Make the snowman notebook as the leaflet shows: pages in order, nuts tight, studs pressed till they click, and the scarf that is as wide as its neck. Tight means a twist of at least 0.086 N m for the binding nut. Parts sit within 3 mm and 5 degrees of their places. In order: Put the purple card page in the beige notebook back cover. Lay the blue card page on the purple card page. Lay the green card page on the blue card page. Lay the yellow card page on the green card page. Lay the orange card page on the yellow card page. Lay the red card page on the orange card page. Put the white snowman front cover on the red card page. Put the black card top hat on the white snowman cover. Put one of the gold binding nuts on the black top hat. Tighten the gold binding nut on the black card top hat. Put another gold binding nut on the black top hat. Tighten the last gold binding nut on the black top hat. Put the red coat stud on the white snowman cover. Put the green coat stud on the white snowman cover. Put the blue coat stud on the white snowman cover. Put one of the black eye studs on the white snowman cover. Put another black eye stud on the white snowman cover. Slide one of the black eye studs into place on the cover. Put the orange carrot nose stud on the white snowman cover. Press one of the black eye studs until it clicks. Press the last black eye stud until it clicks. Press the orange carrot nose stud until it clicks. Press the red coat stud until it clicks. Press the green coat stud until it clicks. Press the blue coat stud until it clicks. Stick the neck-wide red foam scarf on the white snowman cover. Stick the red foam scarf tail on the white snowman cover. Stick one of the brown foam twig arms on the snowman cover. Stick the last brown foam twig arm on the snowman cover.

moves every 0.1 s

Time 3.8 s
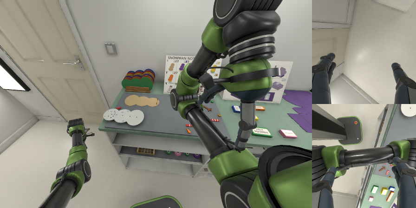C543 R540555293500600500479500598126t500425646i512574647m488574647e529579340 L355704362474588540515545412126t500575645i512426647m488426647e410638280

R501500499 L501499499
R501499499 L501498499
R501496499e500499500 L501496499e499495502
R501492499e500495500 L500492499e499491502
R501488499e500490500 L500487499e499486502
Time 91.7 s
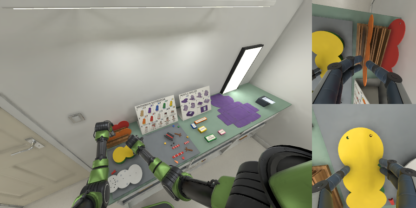C543 R453725352499600500540500408068t500459645i512542647m488544647e521653276 L408699371504599514457489590007t500513646i512488646m488489647e433653264

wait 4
R501500498
hold
R501501498500499500500
R501502498
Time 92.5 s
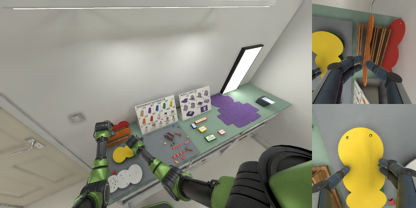C543 R453726352500600500540500408068t500459645i512542647m488544647e522654276 L408699371504599514457489590007t500513646i512488646m488489647e433654264

R501503498
R501503499
hold
hold
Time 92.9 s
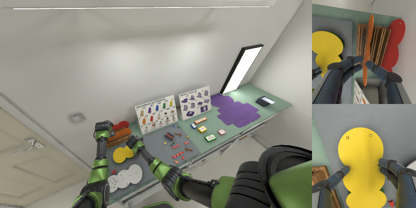C543 R453727352500600500541500409068t500459645i512542647m488544647e521653276 L408699371504599514457489590007t500513646i512488646m488489647e433654264

hold
hold
R501501499
R501503499
R501505499
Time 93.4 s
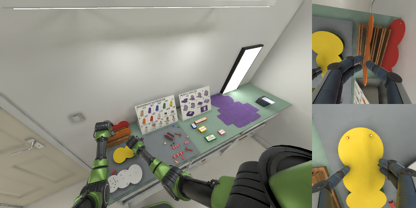C543 R453727352500600500541500409068t500459645i512542647m488544647e521653277 L408699371504599514457489590007t500513646i512488646m488489647e433654264

R501506499
hold
hold
hold
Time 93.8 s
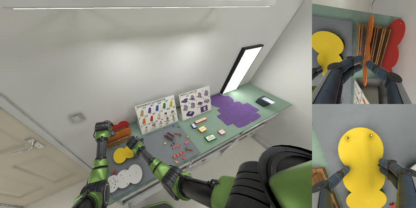C543 R453729352500600500541500409068t500459645i512542647m488544647e521653277 L408699371504599514457489590007t500513646i512488646m488489647e433654264

hold
R500504499500501500500t500520497i500484498m500482498 L500502502498500500500
R500508499t500524495i500481497m500479497 L499507506495501499500
Rt500517498i500487499m500485499 L498513510493501498500
Rt500503500i500497500m500495500 L497519512491501497500
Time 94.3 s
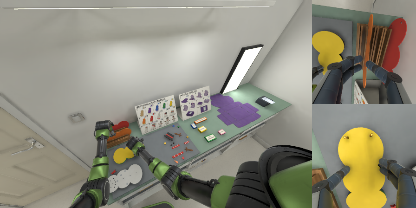C543 R453731352500600500540500408068t500459645i512542647m488544647e520653278 L408701373505599510458493590007t500513646i512488646m488489647e432652267

R501501500t500493500i500505500m500503500 L497521510493501497500
Rt500492500i500506500m500504500 L498520506
R501497499t500491500m500505500 L500515502
R501493499t500496500m500503500 L501510499t500495500i500504500m500504500
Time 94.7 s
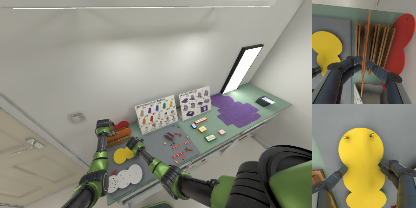C543 R453731352500600500540500408078t500452645i512547647m488547647e520653277 L407708375508600503458500591007t500513646i512488646m488489647e431648273

R502484499t500499500i500501500 Li500505500m500505500
R504475500500501500500 L501502499t500495500i500505500m500505500
R514469505500503500500 Lt500501500i500505500m500505500
R525468511500506500500 Lt500496498i500502499m500502499
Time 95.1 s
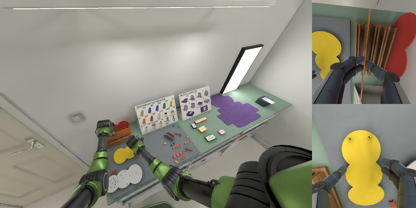C543 R454725352500600500539500408081t500450645i512548647m488548647e522654276 L407709376508600504458500591000t500510646i512493647m488493647e431648273

R542473519501509500500 Lt500486493i500508496m500508496
R555480525500512500500 Lt500477487i500513492m500514492
R563486528500514500500 Lt500475485i500516491m500516491
R562489528500514500500 Lt500476486m500516491
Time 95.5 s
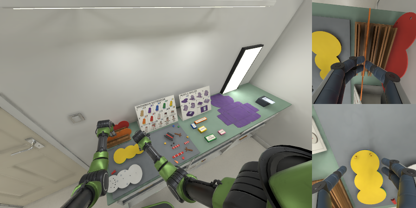C543 R468718359499600500529500404081t500450645i512548647m488548647e529656275 L407709375508600503458500591000t500508645i512494645m488495646e431648273

R552492522500511499500
R538494516501508499500 Lt500477487
R523497509
R512498504
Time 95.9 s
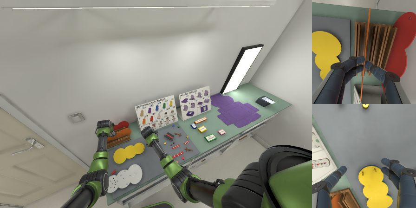C543 R482716366500600501518501402081t500450645i512548647m488548647e533657275 L407709375508600503458500591000t500508644i512495645m488495645e430648273

hold
hold
hold
hold
L501493498
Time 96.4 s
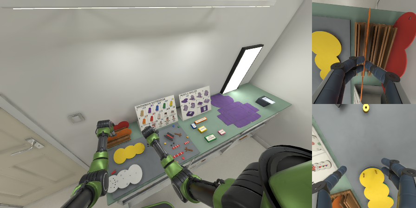C543 R483716366500600501518501402081t500450645i512548647m488548647e533657275 L407709375508600503458500591000t500508644i512494645m488495645e431648273

L501486498
L501473498
L502462497
L503449495
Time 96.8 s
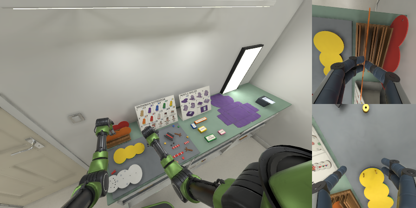C543 R483716366500600501518501402081t500450645i512548647m488548647e533657275 L407701375508600504458500591000t500507644i512494645m488494646e431649273

L504440491
L507433486499499500500
L510432481496498498500
L513443478490492495500
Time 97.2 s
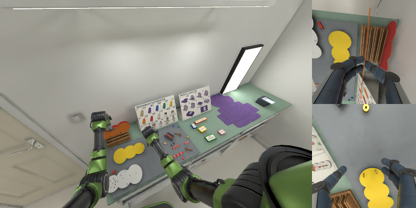C543 R483716366500600501518501402081t500450645i512548647m488548647e533657275 L409682371508600502457501590000t500507644i512494645m488494646e431649272

L515459477483485491500
L516480478477476487500
L516496481474468484500
L515507482475462481500
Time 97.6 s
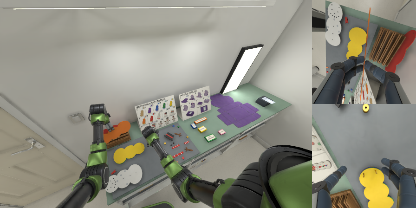C543 R483716366500600501518501402081t500450645i512548647m488548647e533657275 L414675364524596484438527574000t500507644i512494645m488494646e430645279

L514511482478458480500
L513514480482456480500
L512515480486454480500
L512517479490453481500
